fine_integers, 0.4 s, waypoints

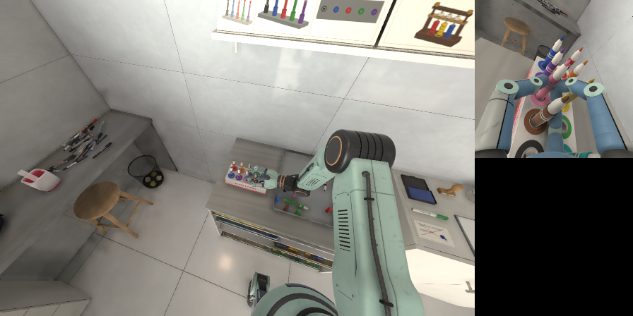R 454 305 106, 9 96 -26, 99 -10 -1, 8, tips 0 -17 145, 6 7 142, -5 8 142. Base. Camera 41 233 787, 58 19 -79, 31 -95 0
45357,30531,10586,-14886,-13387,-11281,758,0,-1682,14544,593,715,14229,-541,751,14226,0,0,0

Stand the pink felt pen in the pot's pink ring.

45427,30581,10009,-15977,-14320,-10359,0,0,-145,13758,-481,-364,13354,487,-307,13341,-15,-16,-1
